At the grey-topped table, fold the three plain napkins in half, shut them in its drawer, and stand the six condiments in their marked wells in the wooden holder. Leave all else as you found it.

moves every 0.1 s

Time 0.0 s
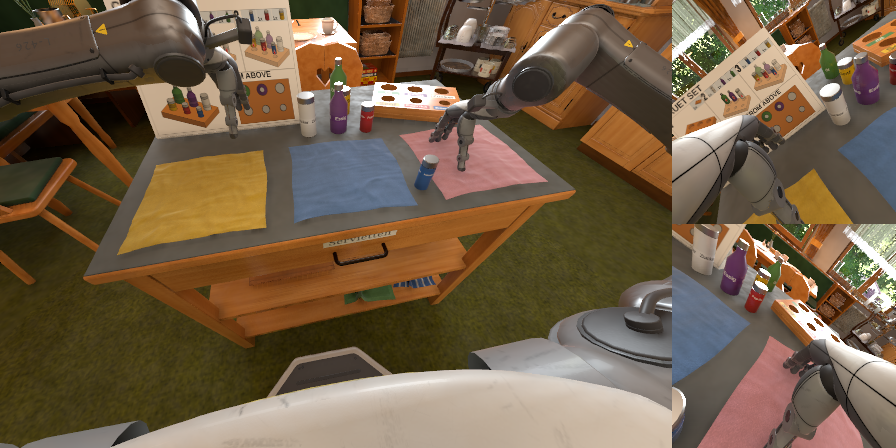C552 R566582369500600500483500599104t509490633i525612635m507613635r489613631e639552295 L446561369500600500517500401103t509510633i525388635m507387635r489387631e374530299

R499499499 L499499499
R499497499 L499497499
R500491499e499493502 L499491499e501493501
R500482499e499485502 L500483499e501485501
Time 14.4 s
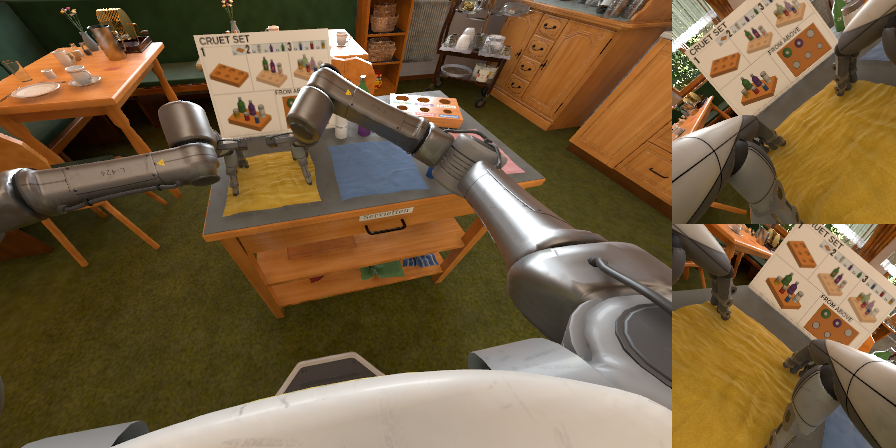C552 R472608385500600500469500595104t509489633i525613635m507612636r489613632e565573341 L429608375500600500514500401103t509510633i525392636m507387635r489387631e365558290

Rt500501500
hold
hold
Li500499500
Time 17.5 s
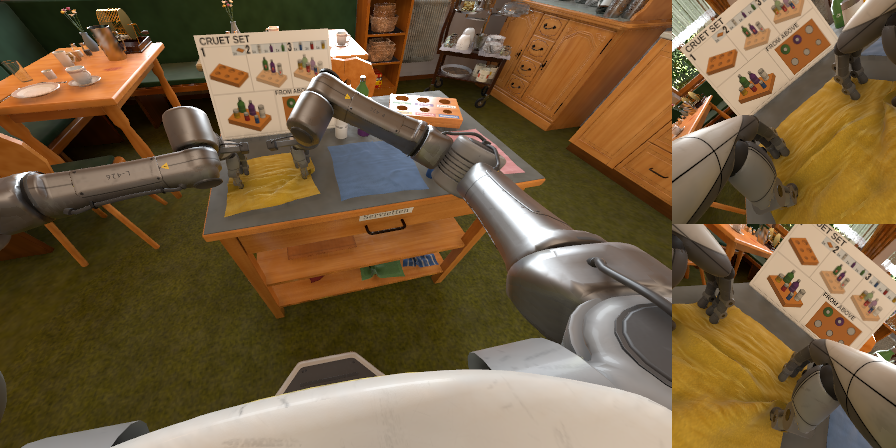C552 R472610386500600500469500595042t516532632i524578635m507603635r489593631e565574341 L429610376500600500514500401038t516469632i524418635m506411634r489412631e366559290

Rt499509499i500491499m499486500r500492500 L501500498t499495500m500508500r500508500
Rt498497502m500488500r500490500 L501500498499500500500t498504502i500504500m500506500r500510500
Rt497493503m500492500r500490500 Lt498506502m500506500r500509500
Rt498493502i501500501r500492500 L501500499t498506501i501499501r500506500
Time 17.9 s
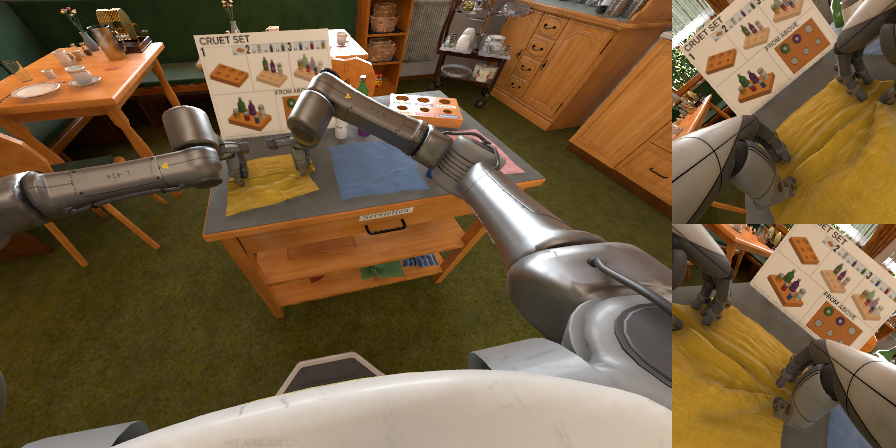C552 R472610386500600499469501595027t517538631i524570634m507591635r489582632e565574341 L429610376500600499514499401028t516466632i524427634m507417634r489423631e366559290

Rt498494502i501501501r500495500 Lt499505501r500504500
Rt498495501i500502501r500497500 Lt499504501m500503501
Rt499496501r500498500 Lt499503501i500498501
Rt499497501
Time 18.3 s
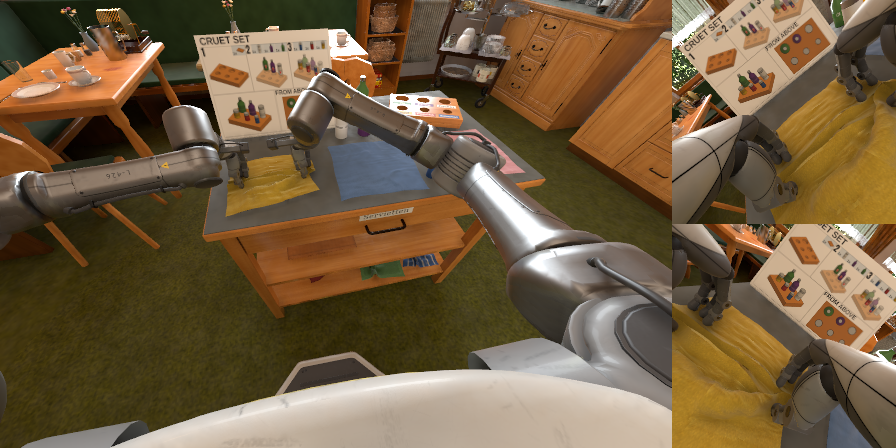C552 R472610386500600499469501595034t515531633i524571635m506590635r489576632e565574341 L429610376500600499514499401033t515472634i524426635m507420635r489427631e366559291

Rt499497501 Lr500501500
Rt500504499i500498500m500495500 Lt500494499i500503499m500503499
Rt501515496i500492498m500492500 Lt501484496i500509498m500506499
R501501498500500500500t502526491i499486496m500489499 L501500499500500500500t502474492i499514496m500509498r500501500
R501501498t502524491i499486496m500488499r500499500 Lt502476491i499514496m500510498r500502500
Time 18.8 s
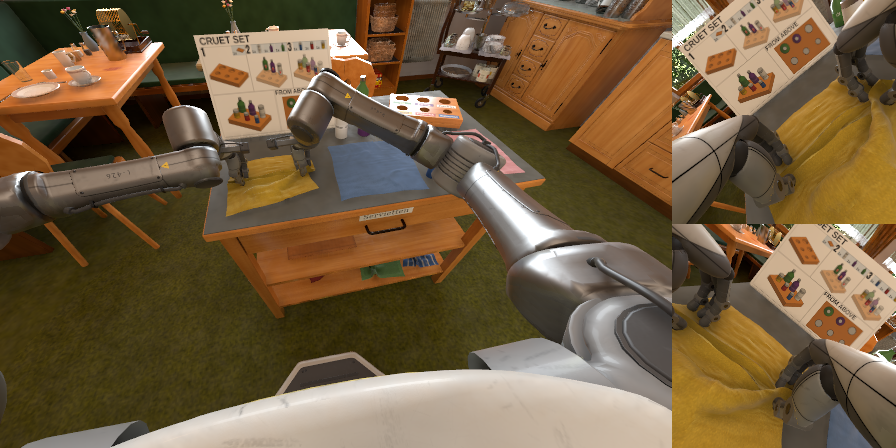C552 R472610386500600499469500595014t518544630i524563633m506585635r489576631e565574341 L429610376500600499514499401011t518457630i524435633m507425634r489428631e366559290

Rt500515494i499491497m500490499r500497500 Lt500484494i499510497m500508498r500503500
Rt500511496i499490497m500492499r500496500 L500499499t499490496i499508498m500506499r500504500
Rt500512495i499489496m500494499r500495500 Lt500489496i499510498m500505500r500504500
Rt500513495i498487496m500495499r500496500 Lt500488495i499511497m500504500r500504500
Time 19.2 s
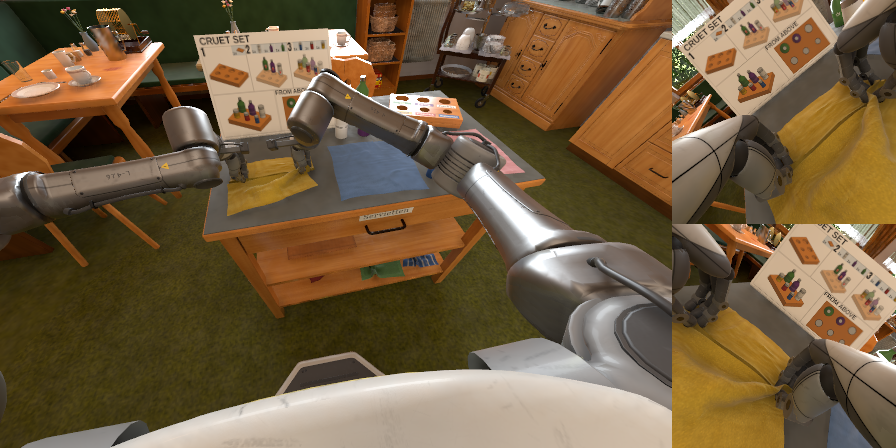C552 R472610385500600499469501595003t519549629i525563633m507575634r489571631e565574341 L429611375500600499514499401000t519450629i524437633m507434633r489432631e366559290

Rt500514494m500496499r500496500 Lt500487494i499512496m500504499r500504500
Rt500514494i498486495m500496499 Lt500486494i498514495m500504499r500504500
Rt501515493i498485494r500497500 Lt500486494r500504500
Rt501515493i498484495m500496500 Lt500486494i498515495
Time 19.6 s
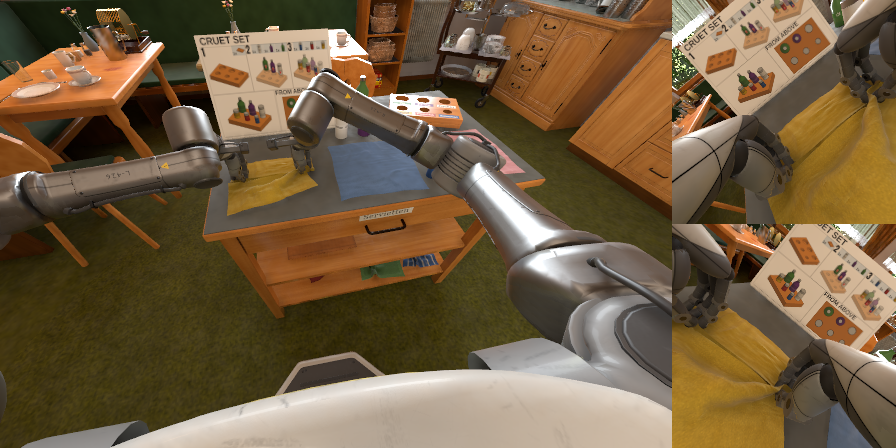C552 R472610385500600499469501595002t519550629i524563634m507572633r489567632e565574341 L429610376500600499514499401000t519449629i525437634m507438632r489437631e366559290

Rt501515493 Lt501485493i498516494m500502500r500502500
Rt501516492i498484494r500499500 Lt501485493m500503500r500502500
Rt501518492i498483494m500496499r500498500 Lt501484493i496517494
Rt501518492 Lt501484493m500503499
Rt501518492i498483493r500498500 Lt501484492m499504498r500502500
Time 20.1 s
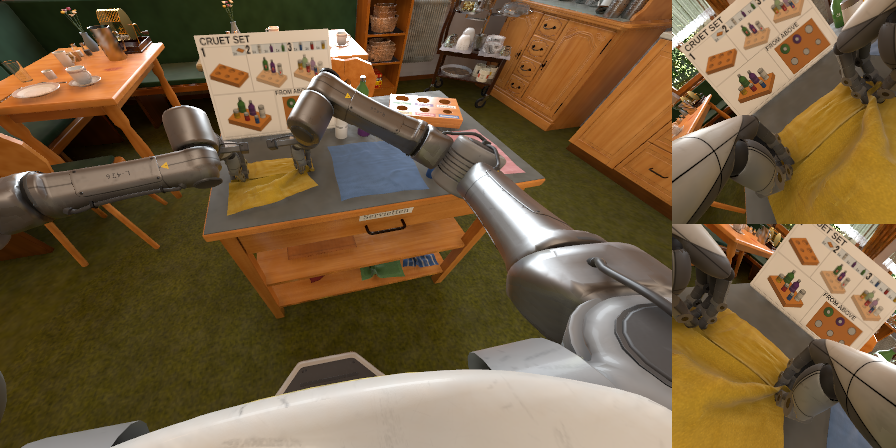C552 R472610386500600499469500595001t519549630i525562635m507571634r489565632e565574341 L429610376500600499514499401000t519448630i525437635m507439633r489440631e366559291

Rt501519491i497482493m499495499r500498500 Lt501483492i497519493m499505499
Rt501519491 Lt501483492
Rt501519491 Lt501482491r500501500
Rt501519491 Lt501481491i497519492m500504498r500502500
Rt502520490i498481492r500499500 Lt501481491i497520492
Rt502520490 Lt501481491
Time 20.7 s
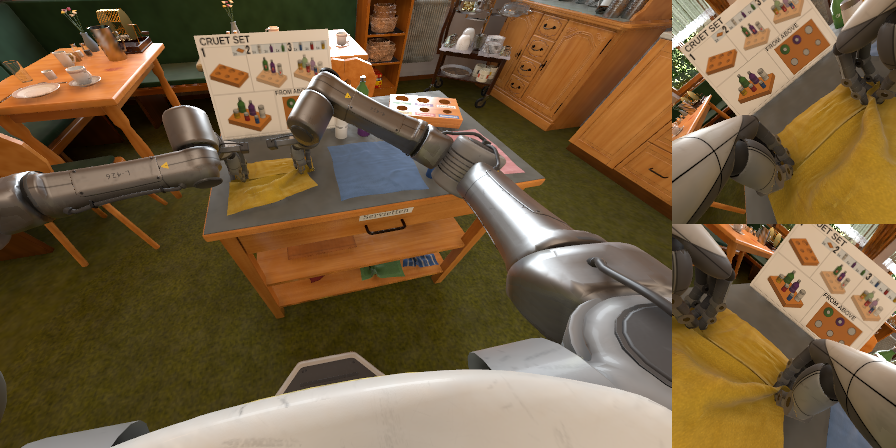C552 R472610386500600499469500595000t519550631i527561636m506570634r489563632e564573341 L429610376500600499514499401000t519448631i525438636m506441633r489443631e366559291

Rt502520490 Lt501481490m500505498
Rt501519491 Lt502480490r500501500
Rt501519491 Lt502480490
Rt501519491i494482493m500495499r500499500 Lt502480490
Rt499509497i495491497m500501500r500506502 L500502499501500501500t499490496i499511496m501497501r499492502
R501503499501500500500t494477506i498516503m501519503r500524504 Lt494523506i501483503m501480504r499469505
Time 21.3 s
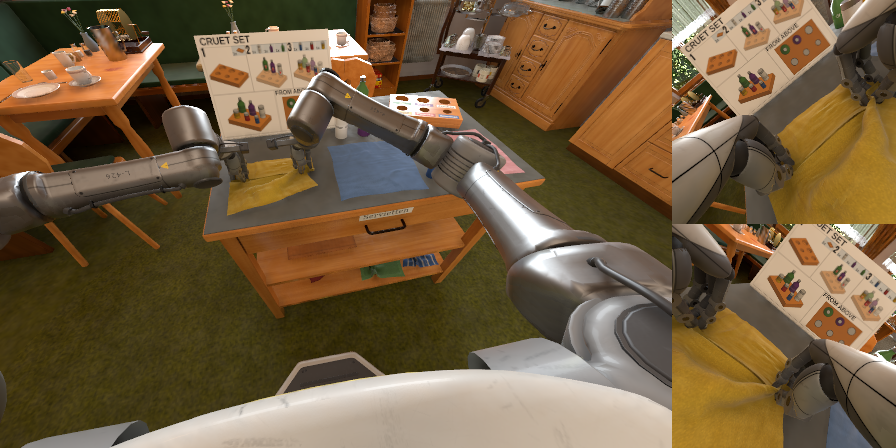C552 R472610386500600500469500595000t519550631i527561636m506571634r489564632e564573341 L429610376500600500514500401000t519448631i525438636m506441634r489442632e366559291

Rt491452505i499542501m501533503r500541501 L500502499501500500500t491553504i500461501m501455503r500455503
Rt491444501i500545500m500536500r500541497 Lt491555501i501450498m500453500r500457498
R502504501t493455496i498544496m500528498 Lt494540496i499454494m500464497
Rt495466491i497531490r500511497 Lt497522495i499476494m499475496r500487496
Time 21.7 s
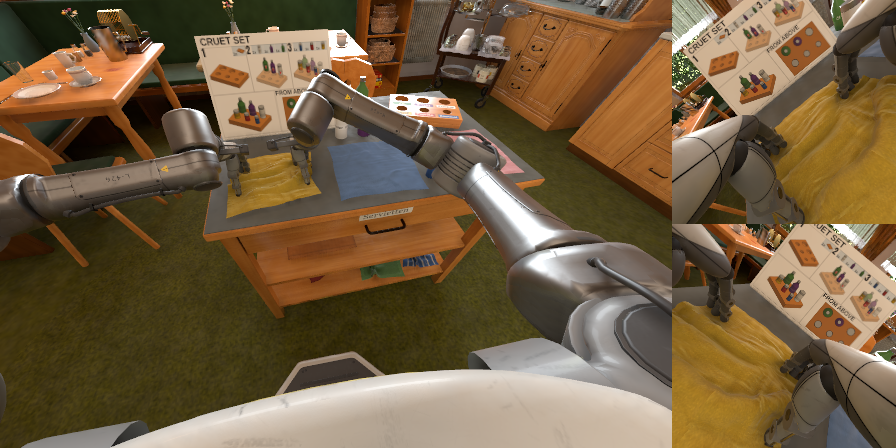C552 R472610386500600501469499595092t510498635i526606637m506605636r489610632e565574341 L429610376500600501514501401095t510504634i525390635m507395636r488392633e365560290

Rt498483494i497521491m500512498 Lt499508498i499496499m500482496
Rt500499500m500509499r500501500 Lt500501500i500504502m499489498
Rt501507503i500506497 Lm500502501
Ri501499501 Lt500498501m500508503
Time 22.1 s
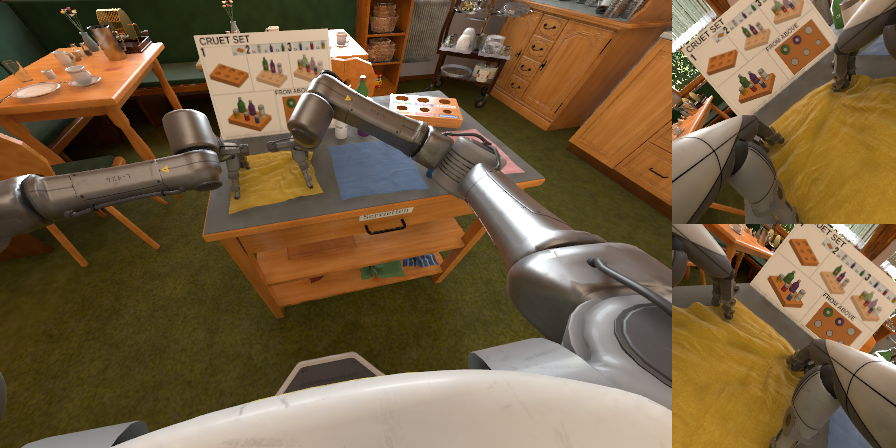C552 R472610385500600501469499595104t508485631i523622631m506615635r489613631e565574341 L429611376500600501514501401103t509512633i525386634m506378633r488387631e365560290

Ri502492504 Lm500509502
Rt500502501i502491504m500502500 Lm500507501
L501500499m500506501
Rm500501500
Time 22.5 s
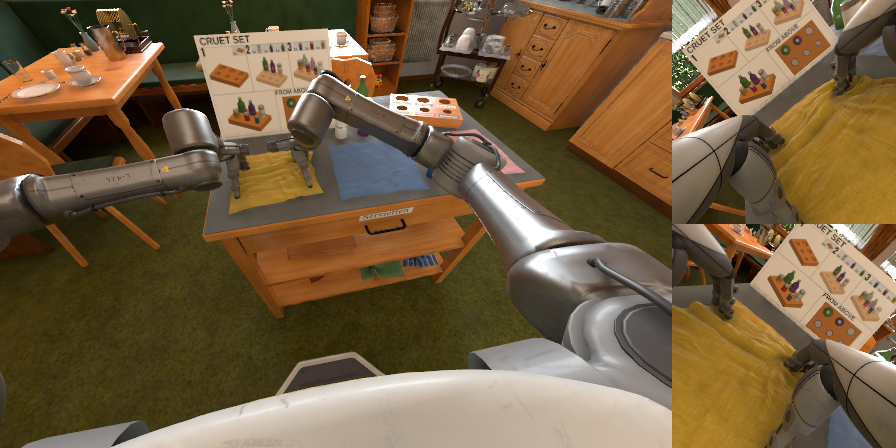C552 R472610385500600501469499595104t509489633i525614634m506615635r489613631e565574341 L429611376500600501514501401103t509510633i525387635m506385635r488387631e365560290

Lm501505501
Rm500500501
hold
Rm500499501 Lm500505501
hold
Rm500499500 Lm500505501
Rm500498500
Lm500505501
hold
R501497499m500497501 L501497499
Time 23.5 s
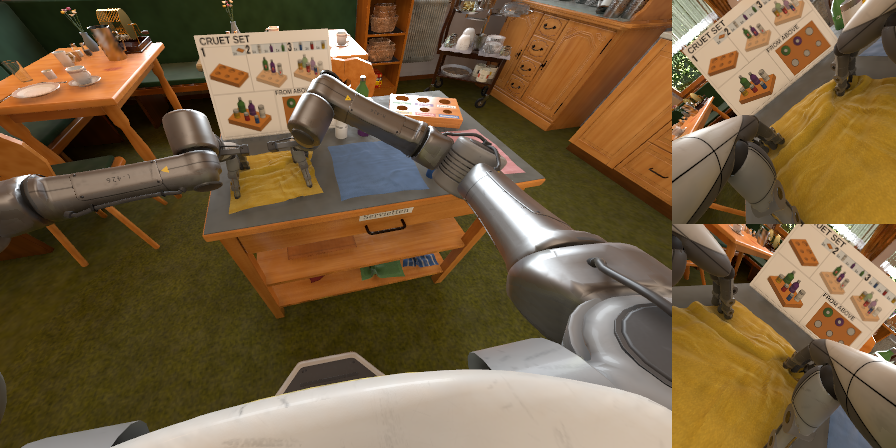C552 R472610385500600501469499595104t509490633i525612635m506615635r489613631e565574341 L429611376500600501514501401103t509510633i525387635m506387635r488387631e365560290

R501492499 L501492498499500500500m500506501
R502489499499501500500 L501489498498499500500
R503490499498501500500 L501490497m500498500
R504495499m500501500 L502494494499498500500m500496499
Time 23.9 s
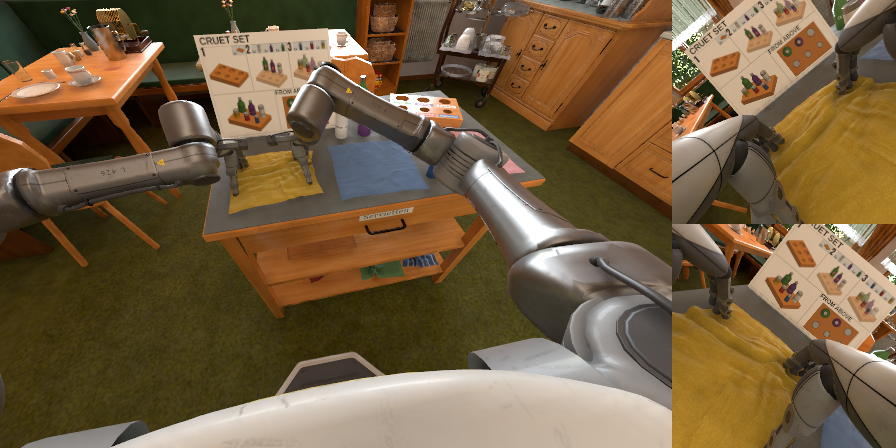C552 R473607385500600499470501595104t509490633i525612635m506612636r489613631e565572341 L429607375500600499515499401103t509510633i525387635m506390636r488387631e365558290

R505498499499500499500 L502497491499498500500m500496499
R504500499499500499500 L502499492
R502500499 L501500496499499500500
R501502499 L501502499
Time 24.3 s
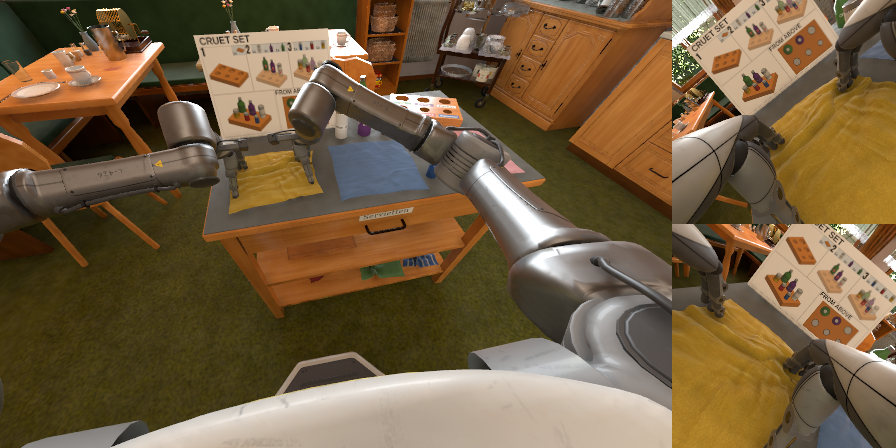C552 R474607385501600498470502595104t509490633i525612635m506613636r489613631e566571341 L430607372500600498517498402103t509510633i525387635m506388635r488387631e365558290

R501504499 L501504499
R501506499 L501506499
R500506499 L501507499
R500504499 L501505499
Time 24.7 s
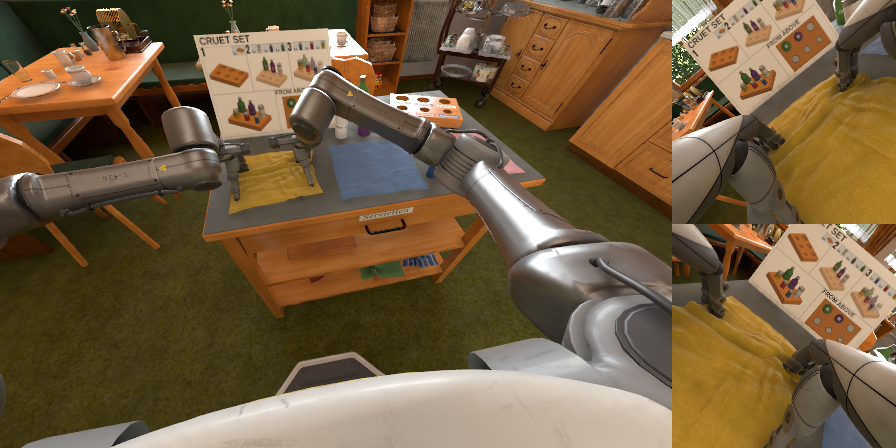C552 R474610385501600498470502595104t509490633i525612635m506612636r489613631e566573341 L430610372500600498517498402103t509510633i525387635m506388635r488387631e365559290

L500502499
hold
R501501500
Rt500503501i499500500m501499500r500499500 Lt500497501i500501501m500502501r500501500
Rt501506501i500497501m500496500r500496500 Lt501494501i500504501m500505501r500505500
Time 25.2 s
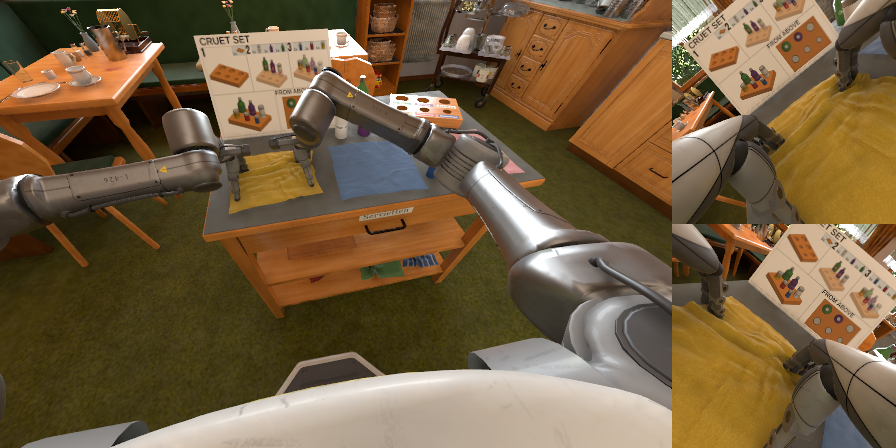C552 R474610385501600499470502595104t509492634i525612635m506612635r489612631e566573341 L430610373500600499517499401103t509508634i524389635m507388635r488388631e365560290

Ri500496501m500495500r500495500 Lt501494500i500505500m500506500r500506500
Rt501504500i500496500m500495500r500495500 Lt501496500m500505500r500506500
Rt500503499m500494500r500495500 Lt501497500m500506500r500506500
Rt501503499i500497499r500495500 Lt501495500m500506500r500506500
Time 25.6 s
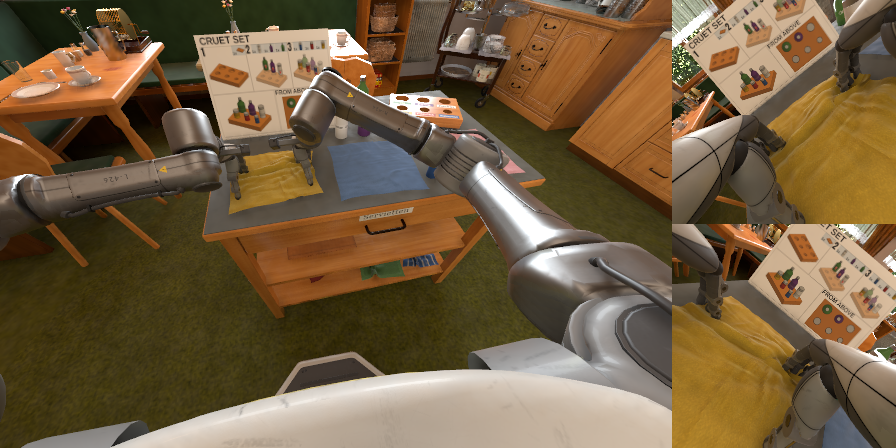C552 R474610385501600499470502595094t510498634i525607635m506610635r489605631e566573341 L430610373500600499517499401092t510502634i524394637m507393635r489396631e365560290

Rt501504500i500496500m500494501r500495500 Li501497499m500506500r500506500
Rt501506500i500495500m500493501r500495500 Lt501496500i501494498m500506500r500506500
Rt501506500i500494500r500495500 Lt501495500m500506500r500506500
Rt501506500i500495500r500495500 Lt501495500m500506500r500506500
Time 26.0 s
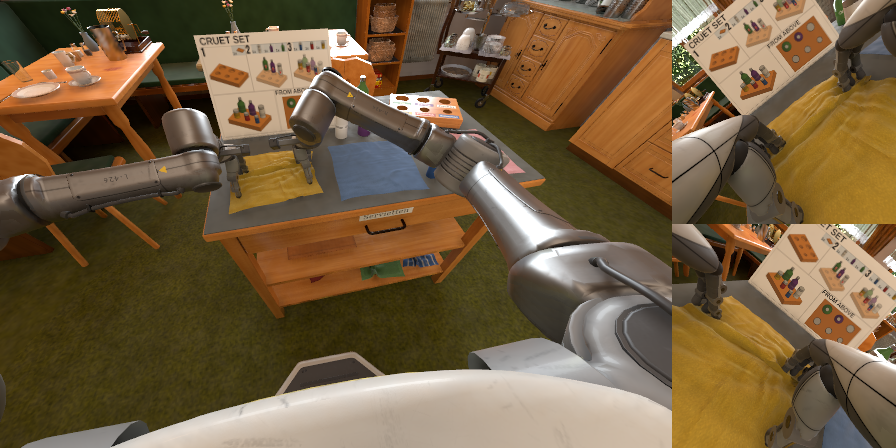C552 R474610385501600499470501595082t511505634i525600635m506608635r489599631e566573341 L430610373500600499517499401083t511496634i525393636m507399635r489404631e365560290

Rt501506500i500495500m500494500r500495500 Lt501495500m500506501r500506500
Rt501506500i500495500r500495500 Lt501495500r500505500
Rt501505500i500495500m500494500r500495500 Lt501496500m500505500r500505500
Rt501504500i500495500m500494500r500495500 Lt501496500r500505500
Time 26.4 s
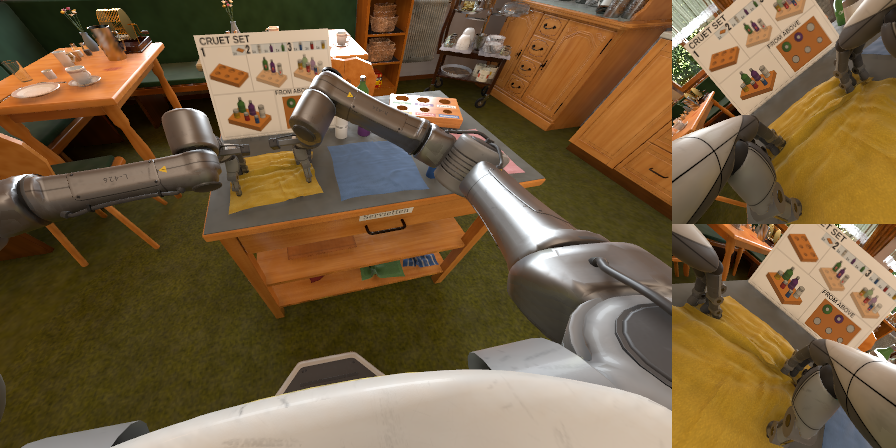C552 R474610385501600499470502595072t512512634i525594635m506605635r489593631e566573341 L430610373500600499517499401076t512490634i525393636m507401635r489411631e365560290

Rt501504501i500495500m500494501r500495500 Lt501496500m500505500r500505500
Rt501504501i500495500m500494501r500495500 Lt501496500m499505500r500505500
Ri500495500m500494501r500495500 Lt501496500m499505500r500505500
Rt500502500i500495500r500495500 Lm499505500r500505500
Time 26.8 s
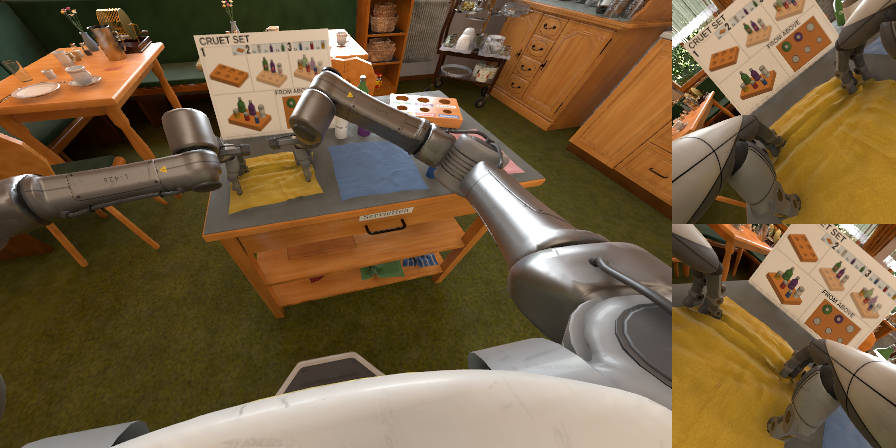C552 R474610385501600499470501595063t513516634i525588635m506602635r489587631e566573341 L430610373500600499517499401071t513485634i525392636m507404635r489417631e365560290

Rt500503500i500495500r500495500 Lt500497500r500505500
Ri500495500m500495500r500495500 Lt500497500m500505500r500505500
Rt500503500i500495500r500495500 Lm500505500r500505500
Rt501503500i500495500m500495500r500495500 Lt500497500r500505500
